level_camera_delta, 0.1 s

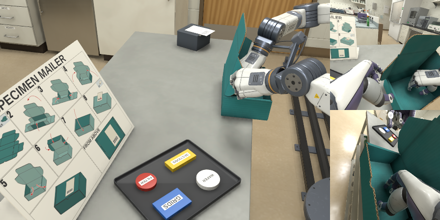R 288 576 941, -1 100 0, -74 -1 -67, 23, tips 15 20 124, 15 73 125, 6 43 74, -10 40 66, -21 39 59. L 236 457 780, 15 71 68, 96 5 -27, 35, tips 15 -14 124, 14 -83 125, 7 -44 74, -10 -40 66, -22 -40 59. Base. Camera 1374, 0 57 82, 100 0 0

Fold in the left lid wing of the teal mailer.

R501510502500500499510t501494501i499508500m500500500r500500501l500500500 L517502527502482504498t500500500i501504500r500500500l500500500
